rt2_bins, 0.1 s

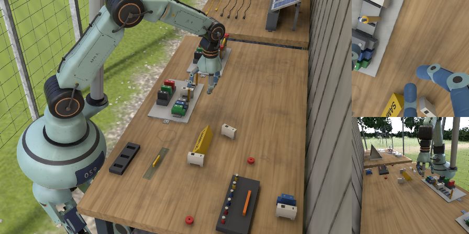R 270 453 117, -1 1 -100, 97 23 -1, 59, tips 0 -77 146, 15 9 147, -15 9 147. Base. Camera 895 -664 935, -46 65 -60, 82 57 0

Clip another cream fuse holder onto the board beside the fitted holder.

0 146 120 124 127 128 119 150 128 128 128 128 128 128 128 128 128 128 128 128
